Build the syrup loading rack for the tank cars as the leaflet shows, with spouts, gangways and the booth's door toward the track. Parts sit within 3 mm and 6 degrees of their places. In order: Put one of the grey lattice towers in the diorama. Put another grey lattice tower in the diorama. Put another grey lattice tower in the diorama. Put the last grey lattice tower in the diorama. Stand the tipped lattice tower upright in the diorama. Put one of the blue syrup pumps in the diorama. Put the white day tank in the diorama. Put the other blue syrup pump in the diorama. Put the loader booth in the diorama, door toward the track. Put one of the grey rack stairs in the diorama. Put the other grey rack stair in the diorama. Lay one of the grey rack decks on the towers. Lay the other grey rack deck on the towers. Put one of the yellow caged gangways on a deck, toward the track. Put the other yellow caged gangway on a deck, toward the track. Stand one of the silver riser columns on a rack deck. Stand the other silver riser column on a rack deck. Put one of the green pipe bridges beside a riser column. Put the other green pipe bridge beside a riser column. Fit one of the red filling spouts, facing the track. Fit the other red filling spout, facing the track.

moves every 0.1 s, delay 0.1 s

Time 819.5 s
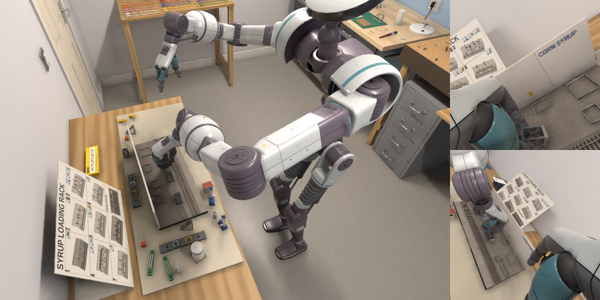C547 R436702540499600500443500418074t521491653i521616654m508554593e519695636 L432753463496600498590504543007t522461653i524423655m509444581e508663378

R482510477502526503500i500490500 L500499500t500501500i500499500
R480512475502529504500t500504498i500489500 L500491499t500504500i499496500
R479512473503531504500t500506499i500489500e471525461 L501481498500501500500t500507500i499493500m500500502
R479512472503532503500t500509499i501489500 L503474492500504500500m500498505
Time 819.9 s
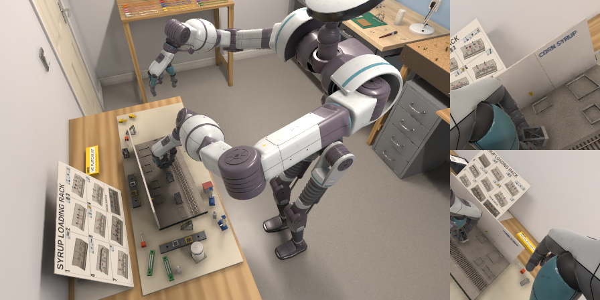C547 R429706532497600504418500442056t522502654i521603654m508554593e511700629 L432752463496600498590504543010t522463653i524421655m509444581e508663378

R479511471503533503500t500510500i501489500 L508473483500507499500m500501508e515479477
R478511471504533503500t499511500i500496500 L513476469501511499500m500500505e527477463
R478511471505532502500t500511500i500496500 L518481459501515499500m500500503e538478453
R479513471505532501500t500511500i500497500 L523489450501519499500m500500503e549484445
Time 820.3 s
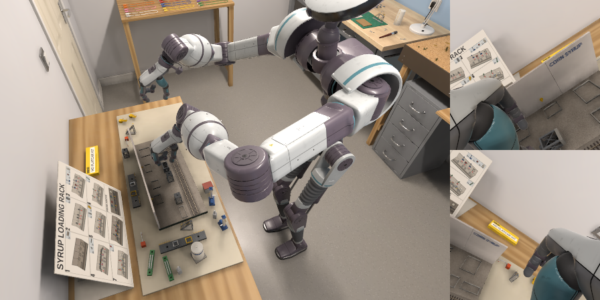C547 R419711522497600509401499483038t521514653i522590654m508554593e498709609 L435741457496600498594504535018t522469653i523415655m509445588e514655369

R479511472505531501500t500511500 L524492448501520499500e555486446
R483509476504526501500t500501500i500497500e474497454 L520494454501518499500e550489456
R486506481504520501500t501510499i502487498m500500497e473469481 L516496465501514499500m500500502e541491469
R489506486503516501500t500501500i500499500m500500499e470445501 L513498473501511499500m500501502e533493476
